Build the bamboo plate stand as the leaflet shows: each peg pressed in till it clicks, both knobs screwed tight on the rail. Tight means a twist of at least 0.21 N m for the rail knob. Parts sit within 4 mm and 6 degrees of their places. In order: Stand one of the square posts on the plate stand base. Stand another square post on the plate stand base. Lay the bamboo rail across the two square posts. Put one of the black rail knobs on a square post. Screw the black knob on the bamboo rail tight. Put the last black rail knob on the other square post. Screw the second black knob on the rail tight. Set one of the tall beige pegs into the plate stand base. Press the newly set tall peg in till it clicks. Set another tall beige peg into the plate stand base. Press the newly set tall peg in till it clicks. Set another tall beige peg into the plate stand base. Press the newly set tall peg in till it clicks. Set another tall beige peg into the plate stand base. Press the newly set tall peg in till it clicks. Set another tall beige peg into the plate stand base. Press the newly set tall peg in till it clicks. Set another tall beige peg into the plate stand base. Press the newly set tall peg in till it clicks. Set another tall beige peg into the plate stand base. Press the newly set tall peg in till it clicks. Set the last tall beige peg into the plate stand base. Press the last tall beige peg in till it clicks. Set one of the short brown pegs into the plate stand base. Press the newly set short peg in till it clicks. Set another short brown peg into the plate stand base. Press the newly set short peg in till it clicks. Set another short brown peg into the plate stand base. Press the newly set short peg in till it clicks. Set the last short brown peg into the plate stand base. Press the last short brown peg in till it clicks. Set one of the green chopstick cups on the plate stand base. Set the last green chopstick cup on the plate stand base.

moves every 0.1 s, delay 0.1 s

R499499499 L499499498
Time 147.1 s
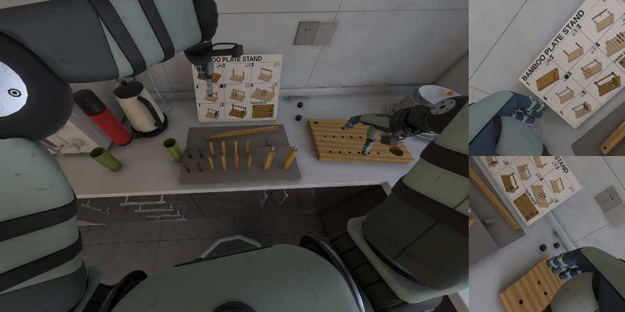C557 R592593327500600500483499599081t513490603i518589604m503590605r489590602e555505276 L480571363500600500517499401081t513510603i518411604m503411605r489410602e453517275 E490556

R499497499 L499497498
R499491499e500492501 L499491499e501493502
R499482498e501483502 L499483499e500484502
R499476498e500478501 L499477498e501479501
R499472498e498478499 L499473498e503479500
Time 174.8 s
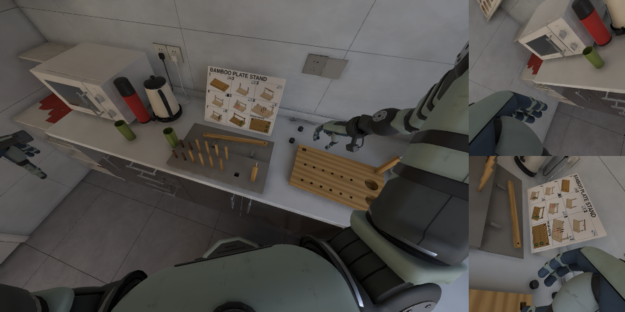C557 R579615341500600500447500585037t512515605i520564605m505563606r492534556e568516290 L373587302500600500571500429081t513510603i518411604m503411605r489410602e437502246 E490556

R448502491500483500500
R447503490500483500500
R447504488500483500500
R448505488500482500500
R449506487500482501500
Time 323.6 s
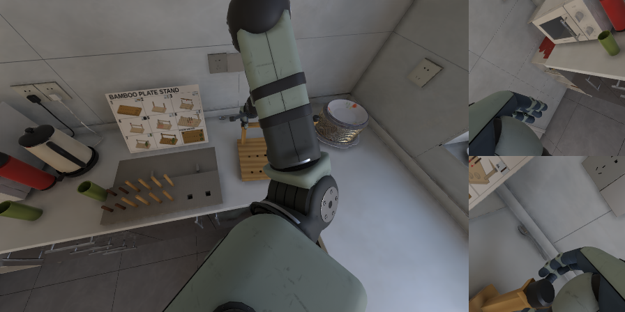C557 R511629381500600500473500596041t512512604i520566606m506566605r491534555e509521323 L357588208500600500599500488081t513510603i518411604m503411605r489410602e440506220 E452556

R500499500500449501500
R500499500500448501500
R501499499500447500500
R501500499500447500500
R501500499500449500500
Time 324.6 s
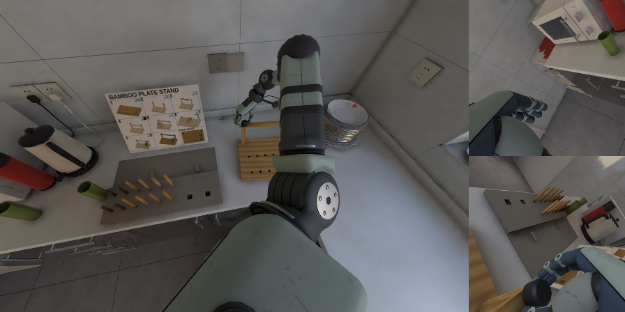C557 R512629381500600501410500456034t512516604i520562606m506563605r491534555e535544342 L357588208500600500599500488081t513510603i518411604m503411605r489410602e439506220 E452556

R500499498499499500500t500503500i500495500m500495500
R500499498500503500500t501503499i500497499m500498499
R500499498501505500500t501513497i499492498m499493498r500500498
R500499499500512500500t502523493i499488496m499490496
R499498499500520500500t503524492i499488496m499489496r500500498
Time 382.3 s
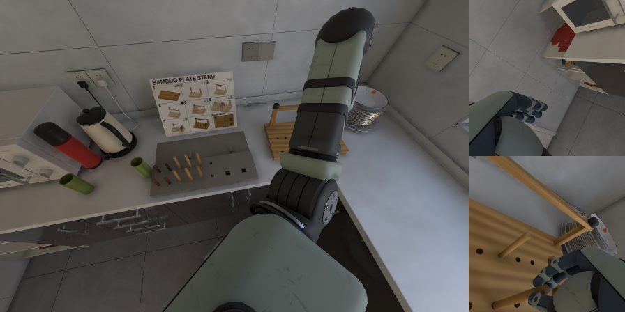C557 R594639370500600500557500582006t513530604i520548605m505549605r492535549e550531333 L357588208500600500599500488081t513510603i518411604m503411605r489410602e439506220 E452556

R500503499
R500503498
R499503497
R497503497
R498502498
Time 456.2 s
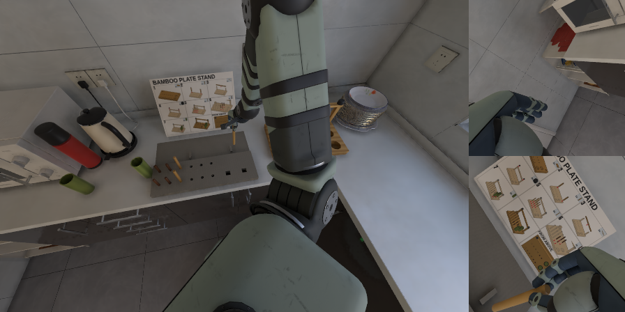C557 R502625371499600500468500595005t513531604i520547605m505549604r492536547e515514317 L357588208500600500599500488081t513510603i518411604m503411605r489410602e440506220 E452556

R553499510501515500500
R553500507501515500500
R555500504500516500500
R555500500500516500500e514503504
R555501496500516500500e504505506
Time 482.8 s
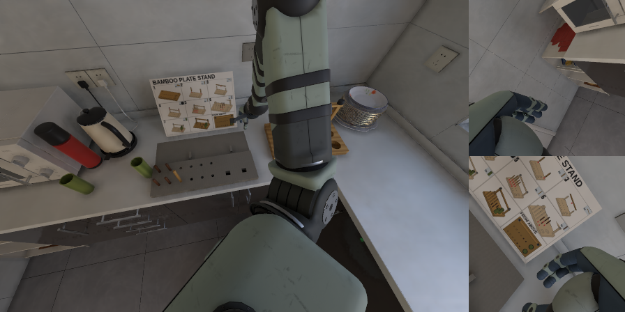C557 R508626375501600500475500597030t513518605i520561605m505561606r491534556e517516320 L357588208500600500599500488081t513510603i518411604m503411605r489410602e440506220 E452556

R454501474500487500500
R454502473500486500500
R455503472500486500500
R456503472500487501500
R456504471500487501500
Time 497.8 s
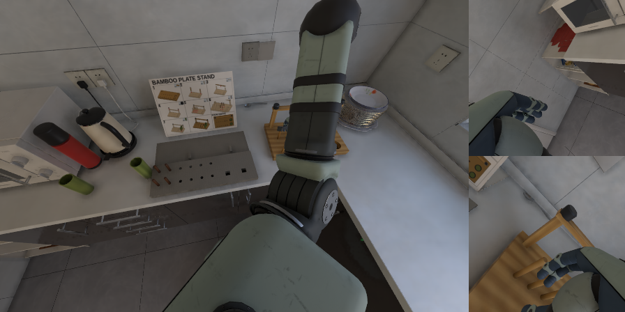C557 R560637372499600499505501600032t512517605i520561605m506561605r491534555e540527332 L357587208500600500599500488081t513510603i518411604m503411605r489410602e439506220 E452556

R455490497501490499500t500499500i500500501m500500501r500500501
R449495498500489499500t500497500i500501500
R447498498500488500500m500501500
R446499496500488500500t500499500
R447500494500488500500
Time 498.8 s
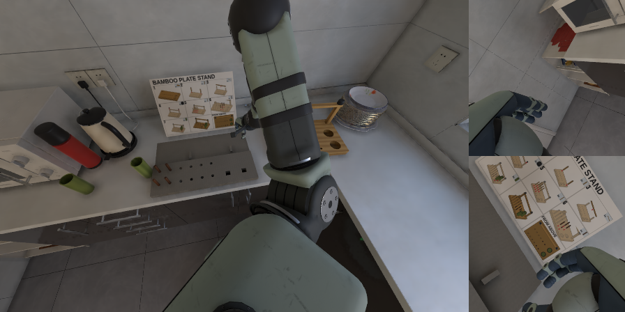C557 R504635369500600500464500593030t513518604i520560605m505561605r491534556e509522324 L357588208500600500599500488081t513510603i518411604m503411605r489410602e440506220 E452556

R447504489500489500500
R448504487500489500500
R448504486500489501500
R448505486500488501500
R449506485500488500500
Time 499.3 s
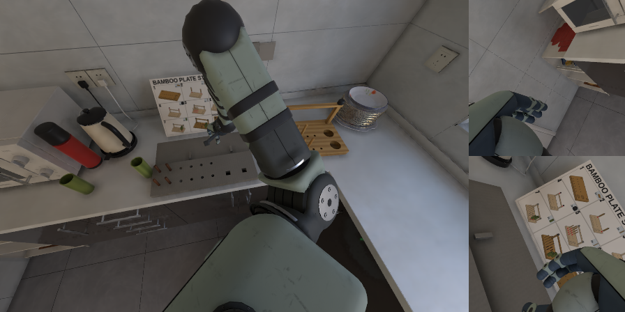C557 R475637363500600500444500583030t513518604i520560605m505561605r491534556e493525316 L357588208500600500599500488081t513510603i518411604m503411605r489410602e440506220 E452556

R450507484500489500500
R450507483500489500500
R450508482500489500500
R451509480500489500500
R451510479500488501500e487515497
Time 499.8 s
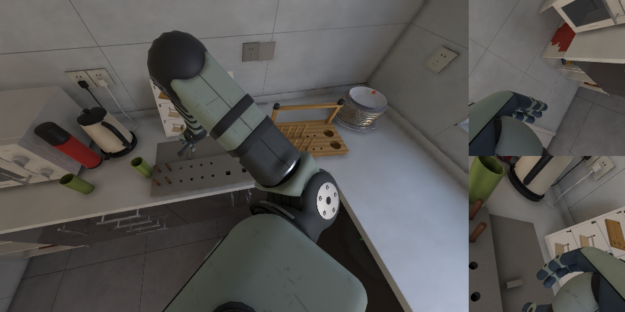C557 R447642354501600500428501569030t513518604i520560605m505561605r491534556e481531308 L357588208500600500599500488081t513510603i518411604m503411605r489410602e440506220 E452556

R452511479500489501500e490516502
R458513481500490500500e491518505
R465514483500491500500e491519505
R476513488500494501500
R486512492500497501500
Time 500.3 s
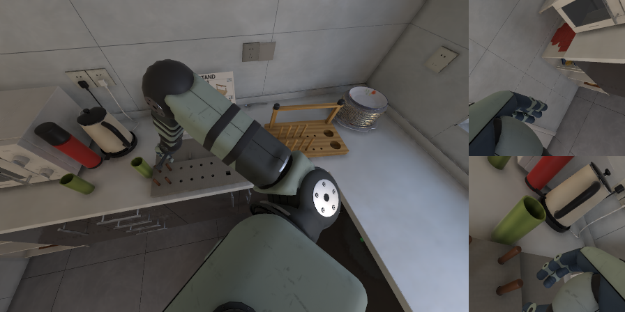C557 R424649344501600500416501555030t513518604i520560605m505561605r491534556e475540308 L357588208500600500599500488081t513510603i518411604m503411605r489410602e440506220 E452556

R495507496
hold
hold
hold
hold
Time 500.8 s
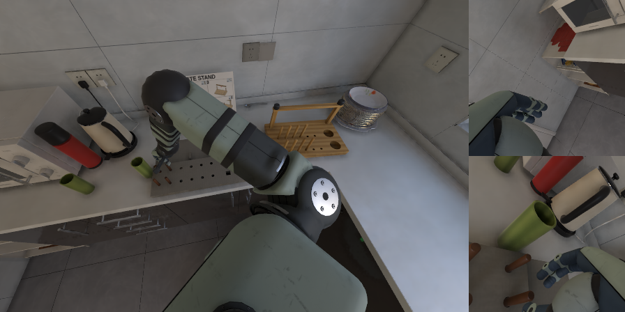C557 R421651343500600500415500553030t513518604i520560605m505561605r491534556e473544308 L357588208500600500599500488081t513510603i518411604m503411605r489410602e440506220 E452556

R502499501
hold
R502500501500499500500
hold
hold
hold
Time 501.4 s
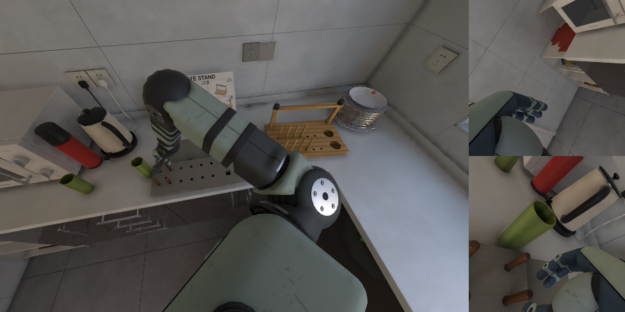C557 R422652343501600500415500553030t513518604i520560605m505561605r491534556e473544309 L357588208500600500599500488081t513510603i518411604m503411605r489410602e440506220 E452556

R501506499t500503500i500497500m500497500
R501514498500500501500t500507500i500494500m500493500
R501515498t500510500i500491500m500491500
R501511499t500508500i500492500m500492500
R501505500t500504499i499498499m500498499r500500499
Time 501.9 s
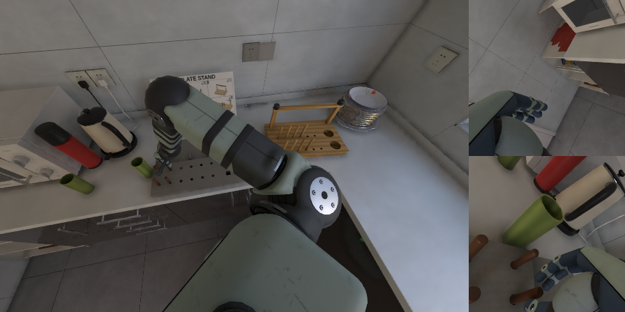C557 R422656343500600500415500553018t513524604i520555605m505555605r491534556e472548310 L357588208500600500599500488081t513510603i518411604m503411605r489410602e440506220 E452556

Rt500499500i500499500m500499500r501500500
Rt500501500i500497500m500497500
Rt500502501
Rt500504500
R501498500t500504499i500498500
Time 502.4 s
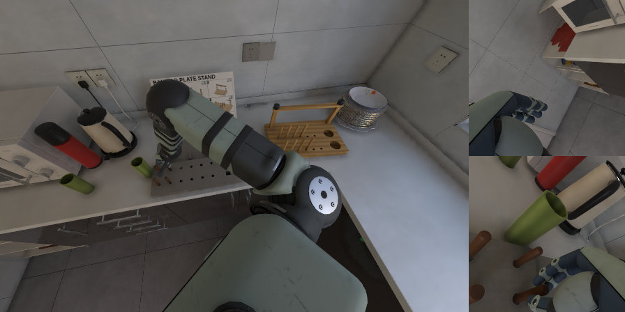C557 R422658343500600500415500553009t513528604i520549605m505549605r492534556e472549310 L357588208500600500599500488081t513510603i518411604m503411605r489410602e440506221 E452556

R501494500t501509496i499496498m500496498r499500498
R501489500t501512495i499494497m500494497
R501484500t501510497i499494498r500500497
R501483500t501510497
R502485499i498494498r500500498
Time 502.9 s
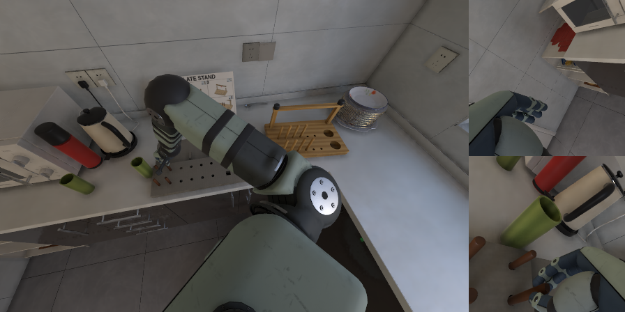C557 R422654343500600500415500553004t513531603i520548605m505548604r491534553e473545309 L357588208500600500599500488081t513510603i518411604m503411605r489410602e440506220 E452556

R502488499t501511497i498493498m499494498r500500498
R501493500r500500498
hold
Rt501509497i499494498m500496498r500500498
Rt500507497i499496498m501497498r500500498
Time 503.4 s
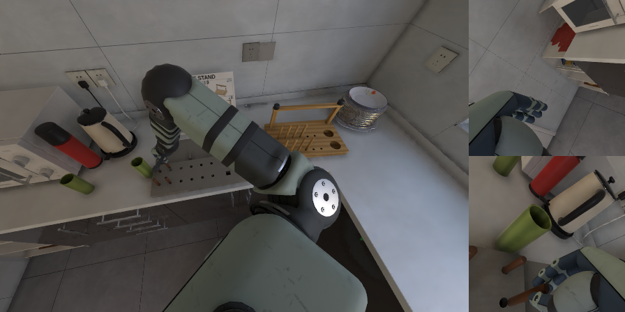C557 R422649343500600500415500553004t513531604i520548605m504547605r492534550e474542308 L357588208500600500599500488081t513510603i518411604m503411605r489410602e440506221 E452556

R502498500t500505498m501498499
R506490501500502500500r500501499
R511482504500504500500m500498499
R522476509500507500500i500497499
R534474513500510500500
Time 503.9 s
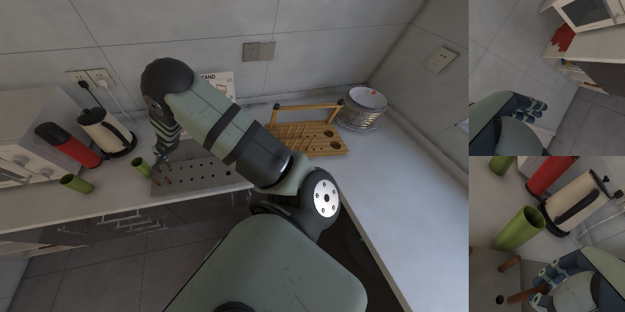C557 R424645344500600500417500555005t513530604i520548605m506547605r492535548e476538307 L357588208500600500599500488081t513510603i518411604m503411605r489410602e440506220 E452556

R543474516500513500500
R548477517500515500500
R550479518500516500500
R550481518500516500500t501505498i499497499r500501500
R550482517500516499500
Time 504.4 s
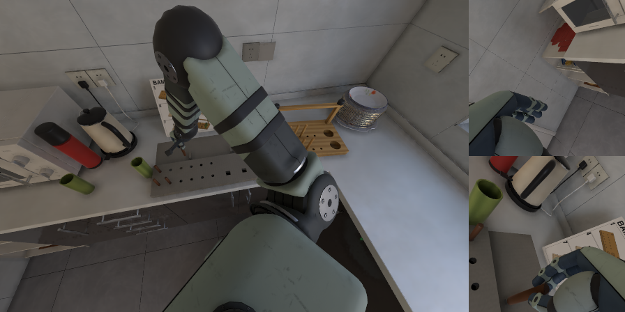C557 R446632352499600500433499574005t513530604i520548605m506547605r492535548e487524307 L357588208500600500599500488081t513510603i518411604m503411605r489410602e440506220 E452556

R551484517500516499500t501505499
R552485516500517500500
R553485516500517500500
R552486515500517500500
R552487516500517499500e519491499
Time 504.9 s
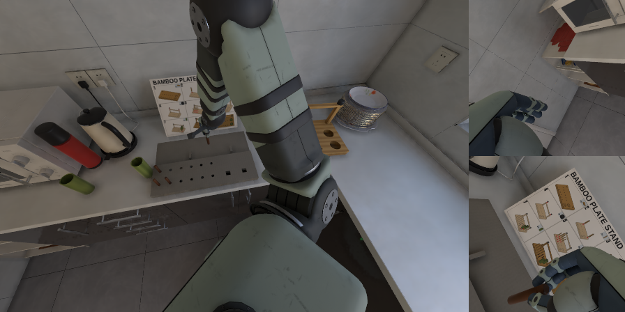C557 R474624361499600500459500591005t513530604i520548605m506547605r492536548e501514308 L357588208500600500599500488081t513510603i518411604m503411605r489410602e440506220 E452556

R552487516500518499500
R553488515500518500500
R553489514500518500500
R554490515500518500500
R554491515500518499500
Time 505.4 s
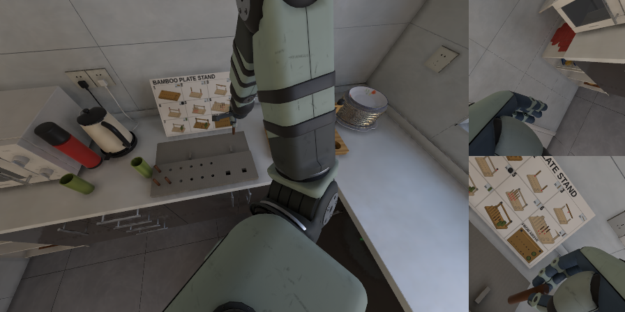C557 R502617370499600500491500600005t513530604i520548605m506547605r492536548e513509308 L357588208500600500599500488081t513510603i518411604m503411605r489410602e440506220 E452556

R553492515500518499500
R553493515500518500500
R553494515501518500500e505503508
R554495514501518500500e501505509
R553495514500517499500e506506511
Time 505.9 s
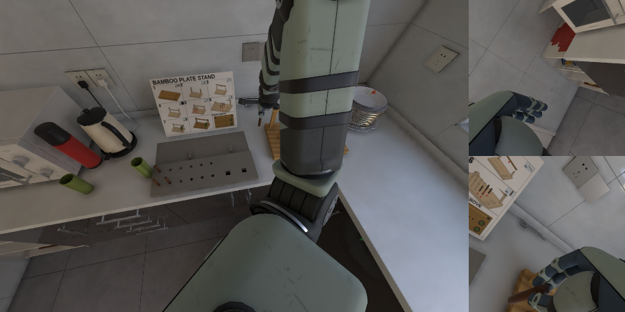C557 R531614378499600500525501597005t513530604i520548605m506547605r492536548e522509311 L357588208500600500599500488081t513510603i518411604m503411605r489410602e439506220 E452556

R553497513500517499500e504509515
R555498513500518500500e506511517
R554500512500517500500
R554501512500517500500
R555503511501517499500
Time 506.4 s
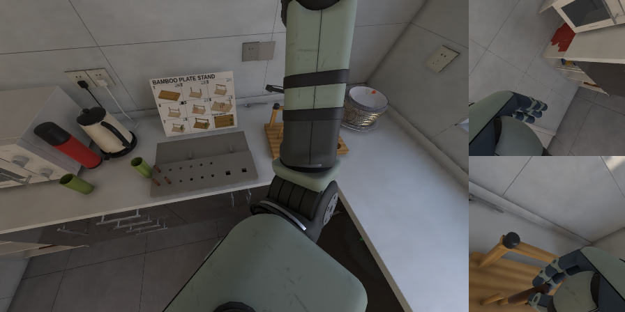C557 R561612385499600499555501583005t513530604i520548605m506547605r492536548e527514319 L357588208500600500599500488081t513510603i518411604m503411605r489410602e440506220 E452556

R554505510501516499500
R554508510500516500500
R554510509500516500500
R552515508501515499500
R549520507501514499500
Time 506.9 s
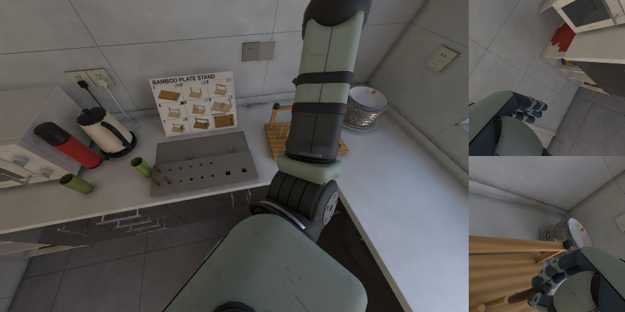C557 R591616392499600499578501562005t513530604i520548605m506547605r492536548e540524329 L357587208500600500599500488081t513510603i518411604m503411605r489410602e439506220 E452556

R545528505500513500500
R536535503500511500500
R523539501501507499500
R511539500501503499500
R503531499
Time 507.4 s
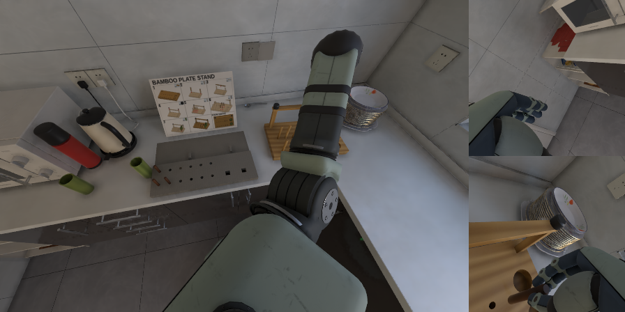C557 R611634394500600499590501544005t513530604i520548605m506547605r492536548e553542338 L356587208500600500599500488081t513510603i518411604m503411605r489410602e439506220 E452556

R500520498
R499510498
hold
hold
hold
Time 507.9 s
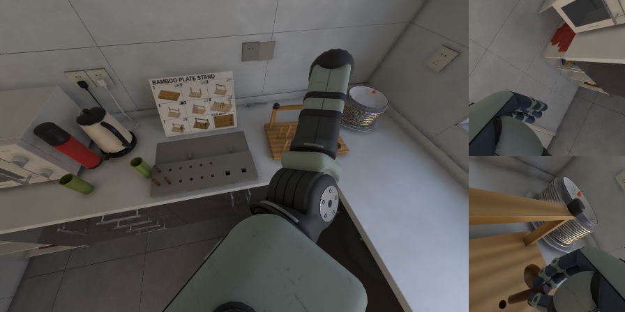C557 R612644395500600500590500543005t513530604i520548605m506547605r492536548e556549340 L356588208500600500599500488081t513510603i518411604m503411605r489410602e439506220 E452556

hold
hold
R499499498
R498499497
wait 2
Rt502506498
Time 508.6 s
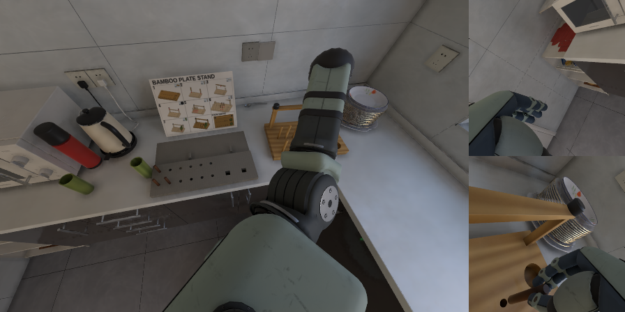C557 R612644394500600500590500544005t513530604i520548605m506547605r492536548e555549340 L357587208500600500599500488081t513510603i518411604m503411605r489410602e439506220 E452556

hold
R501504498
R502510496
R502512496
R501510498
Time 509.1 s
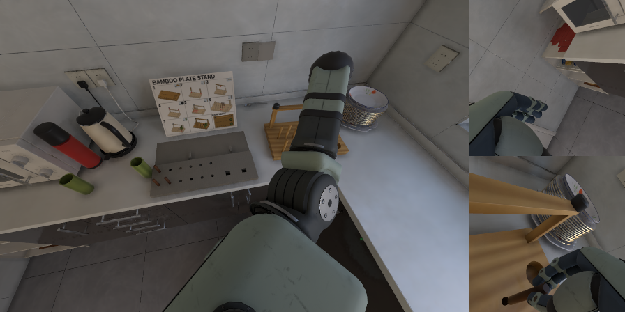C557 R612647394500600499590500543005t514530604i520548605m506547605r492536548e556551341 L357587208500600500599500488081t513510603i518411604m503411605r489410602e439506220 E452556

R500506499
hold
R500499498
hold
hold
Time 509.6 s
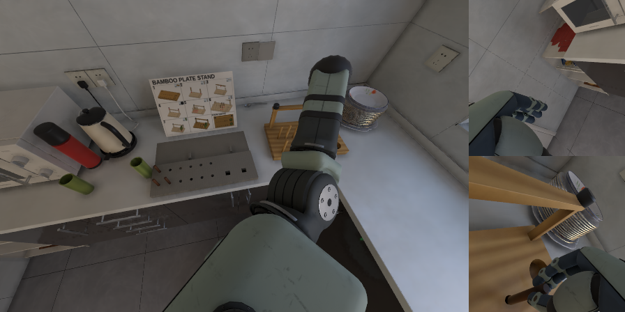C557 R612650393500600500590500544005t514530604i520548605m506547605r492536548e557553341 L356587208500600500599500488081t513510603i518411604m503411605r489410602e439506220 E452556

R500500499
R501502500
R501502499t500505499i499496499
R500502498
R500503498
R500503499
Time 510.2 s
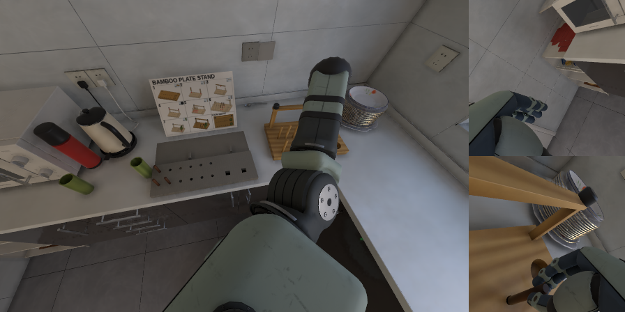C557 R613651394500600500590500544005t514530604i520548605m506547605r492536548e557554341 L357587208500600500599500488081t513510603i518411604m503411605r489410602e439506220 E452556

R500503498
R499503498
R498502498
hold
hold
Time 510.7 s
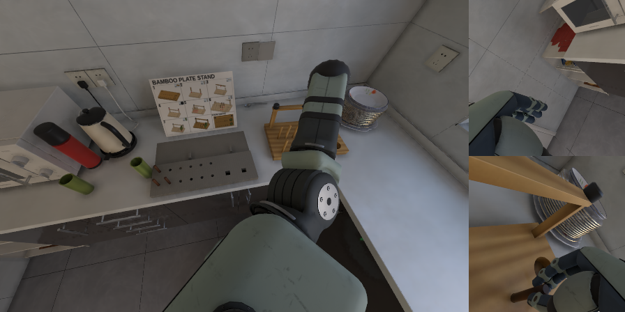C557 R612653393500600500590500544005t513530605i520548605m506547605r492536548e558556342 L357587208500600500599500488081t513510603i518411604m503411605r489410602e439506220 E452556

hold
R500500499i499497499m499499500
R500501499t500504499i499498499m500499500
Rt500501500i500499500
Rt500499500i501500500m501500500
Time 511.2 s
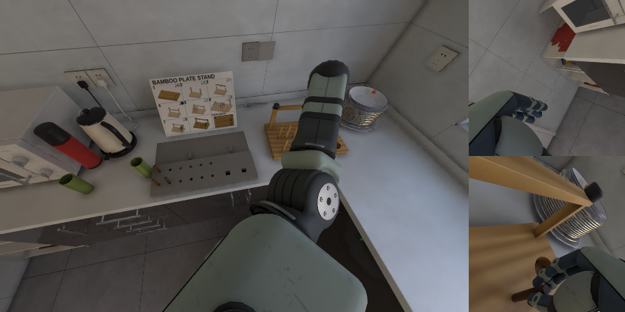C557 R612653394500600500590500544005t513530605i520548605m505547605r492536548e558556342 L357588208500600500599500488081t513510603i518411604m503411605r489410602e439506220 E452556

Ri500501500m500501500
Rt500499500m500502500
Rt500499500i500502500
Rt500497500i500503500m500504500
Rt500494500i500507500m500507500r500499502
Rt500491500i500509500m500510500r500499504
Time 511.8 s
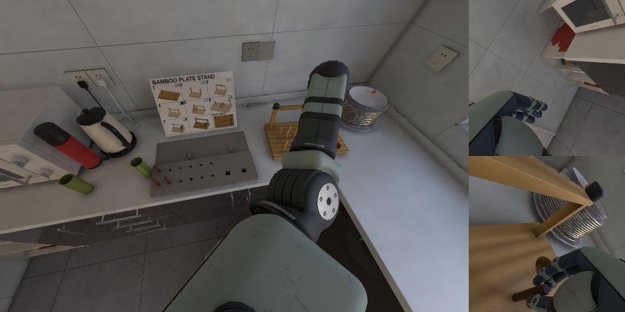C557 R612654394500600500590500544010t513527605i520551605m506550605r492536548e558556342 L357587208500600500599500488081t513510603i518411604m503411605r489410602e439506220 E452556

Rt500491499i500509500m500510500r500499505
Ri500506500r500499504
Rt500497500r500499503
hold
hold
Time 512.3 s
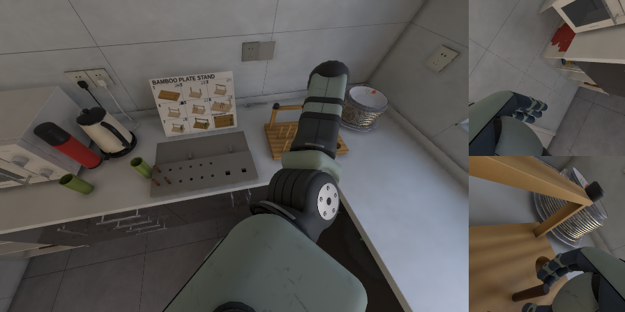C557 R612653394500600500590500544032t513517604i520562605m506562605r492534554e558556342 L357587208500600500599500488081t513510603i518411604m503411605r489410602e439506220 E452556

Rr500500501
hold
R500497498
R500493499
R501488499
R505482500
R509480502
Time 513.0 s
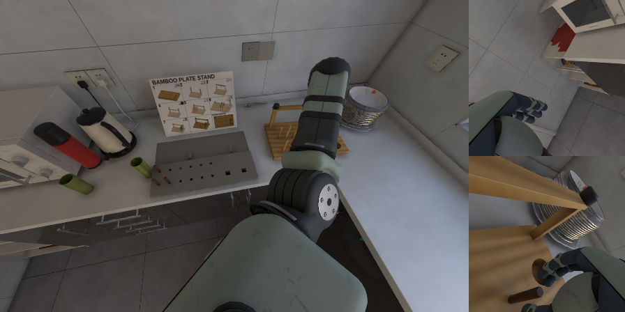C557 R612650394500600500590500544033t513517605i520562605m506562605r492534555e557554341 L357587208500600500599500488081t513510603i518411604m503411605r489410602e439506220 E452556

R512485504500500501500
R514492505
R509497503
hold
hold
